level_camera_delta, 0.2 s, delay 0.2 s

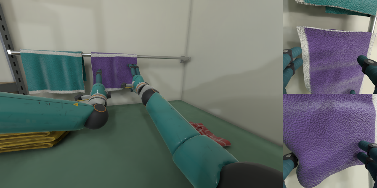R -62 32 544, -42 -30 86, 13 -95 -27, 100, tips 0 -59 145, 12 58 147, -12 58 147. L -195 63 468, -27 -28 92, 8 -96 -27, 99, tips 0 59 146, 12 -57 147, -12 -57 147. Base. Head -14 14. Camera 1086, 0 24 97, 100 0 0

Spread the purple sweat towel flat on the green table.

R500500500500500500501t500500500i500500499m500500499 L497500513500500500501t500500500i500500500m500500500
